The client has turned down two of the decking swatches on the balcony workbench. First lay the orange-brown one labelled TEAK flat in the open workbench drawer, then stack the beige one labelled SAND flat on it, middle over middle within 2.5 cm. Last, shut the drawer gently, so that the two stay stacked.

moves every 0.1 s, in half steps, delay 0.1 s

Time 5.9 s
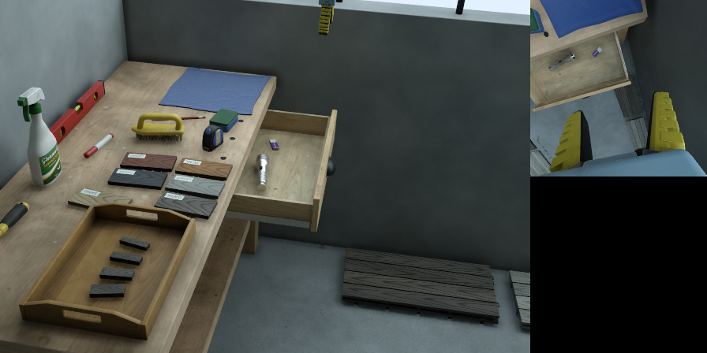C533 R556681746500600500520500598092e567606691

hold
B503500506
B509500521
B517500539
B524500551
B526499555
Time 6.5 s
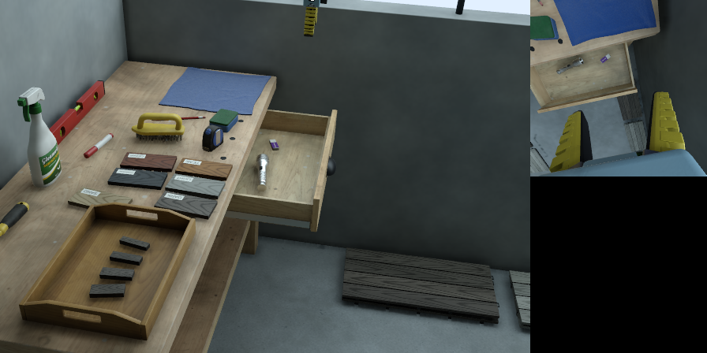C533 R533680738500600500510500599092e550606684

B523498550
B516498536
B507499517
hold
hold
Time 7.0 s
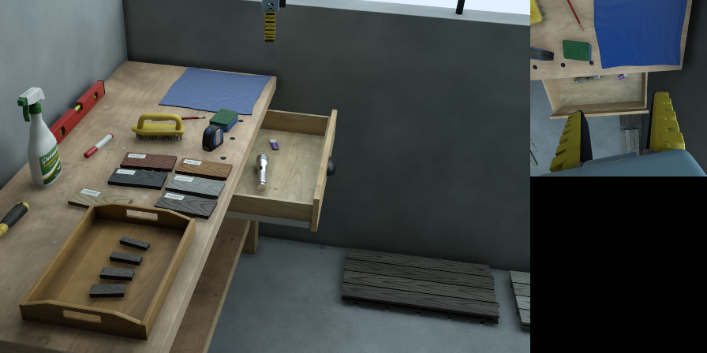C533 R509680727500600500499500600092e533606676

hold
hold
hold
R491498479500502500482
R480496457
R472494439500502500500
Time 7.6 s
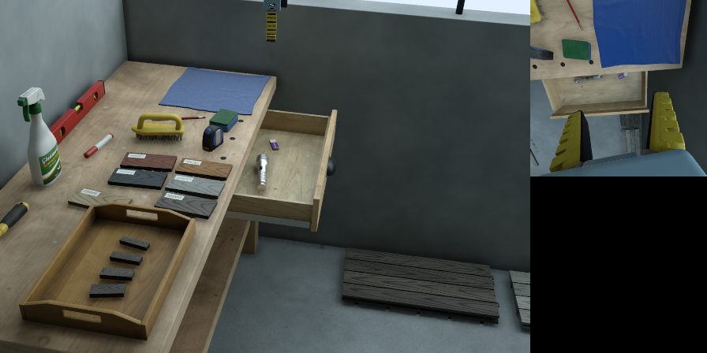C533 R510680726500600500500500600091e534606675

R471492435500504498500
R472492445500504500500e501506459
R480492463500504500500e528524488
R492500471e536530504
R490502472e528522504
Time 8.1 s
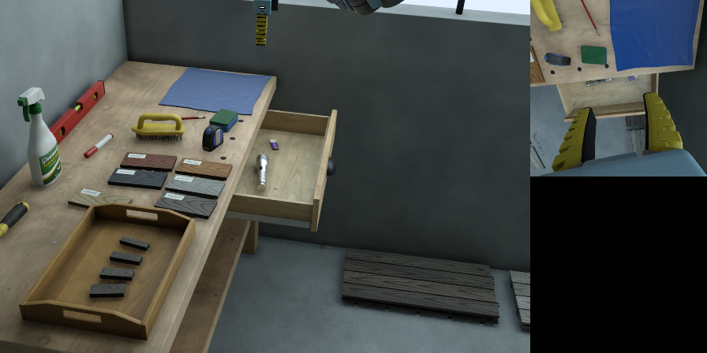C533 R503678712500600501503499600074e534608664

R488502474e520514500
R491500477498502500500e517512502
R491498475e515508501
R484496465498502500500e514508499
R470494437498504500500e518510490
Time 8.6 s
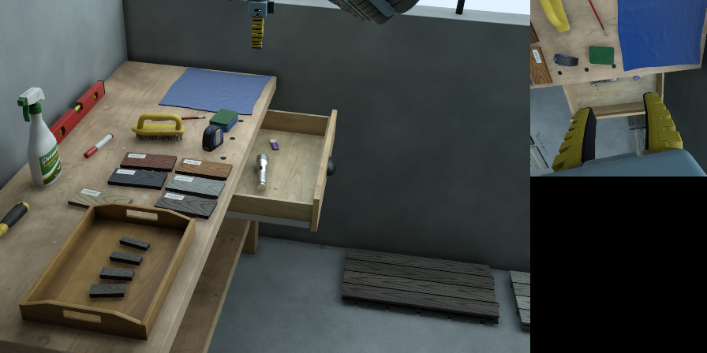C533 R500677704500600501504499600074e540612664

R466494417498506500500e515510486
R461492414498504500500e504516491
R464492418498504500500
R461492414496506501500
R458490411496506501500
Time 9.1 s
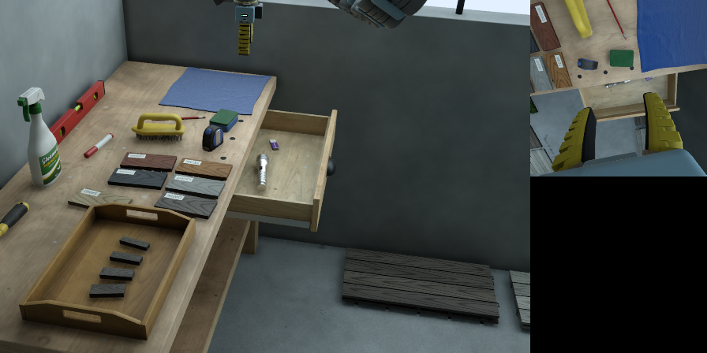C533 R491675683500600501508499600074e543615660

R456486411498506500500
R458488409498506500500
R455488407498504500500
R458488409498506500500
R455488407498506500500
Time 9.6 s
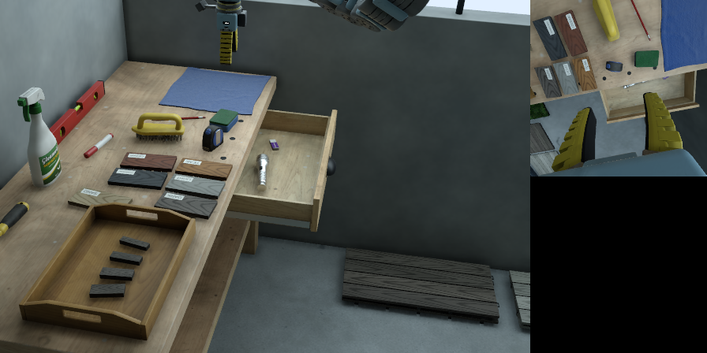C533 R480672659500600501513499599074e535616652

R458490409498504500500
R458488413498504500500
R462488418498506500500
R469492435
R482496455500502500500
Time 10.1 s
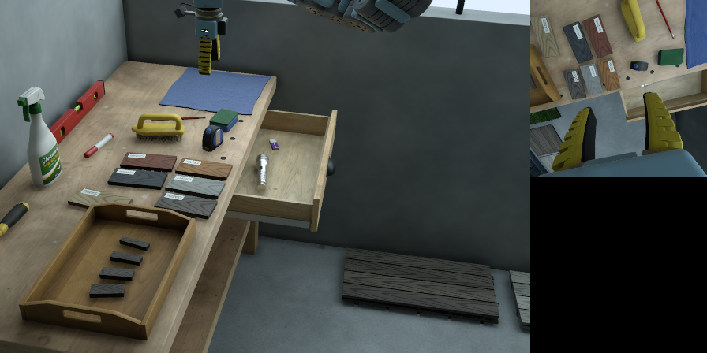C533 R468669634500600500518500598074e524613639

R491498477
hold
hold
hold
hold
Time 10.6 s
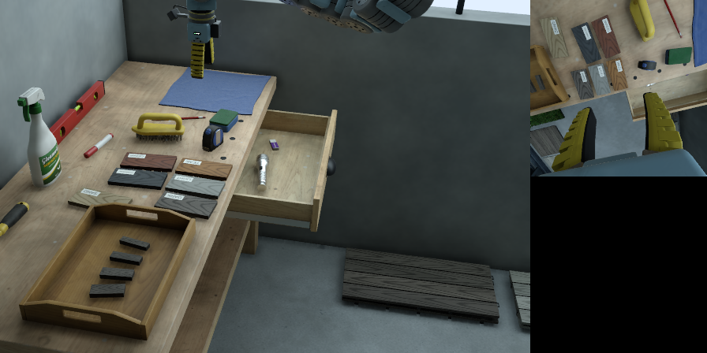C533 R465668628500600500519500598074e521612635

R500506500
R500514500e501504496
R500522500e502516498
R502530500e500530500
R500538500e500540500
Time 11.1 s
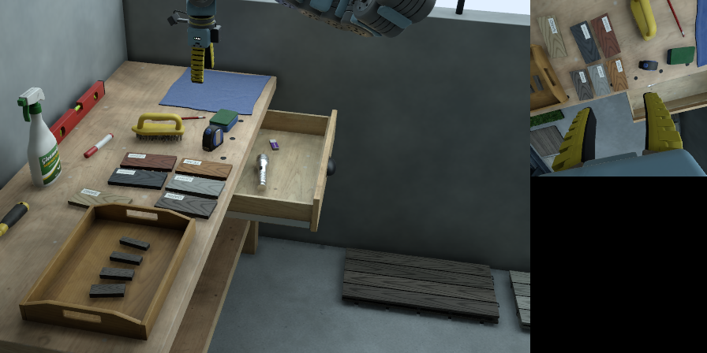C533 R465672628500600500519500598074e521614634

R500546500e498548500
R500552500e500552498
R500556500e500552498
R500552500e500550498
R500544500e500546500
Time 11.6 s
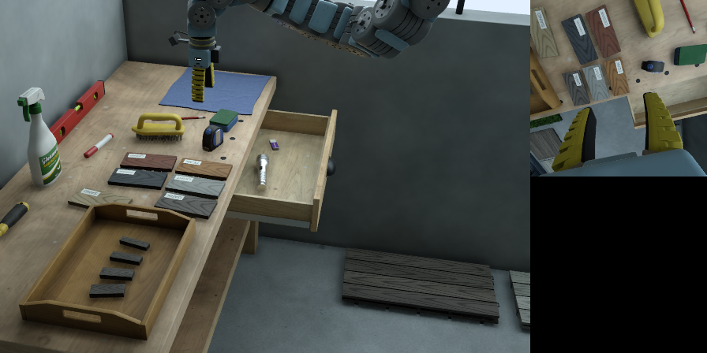C533 R465686628500600500519500598074e521627634

R500544500e500546500
R500544500e500544500
R500544500e500544500
R500544500e500544500
R500544500e500544500
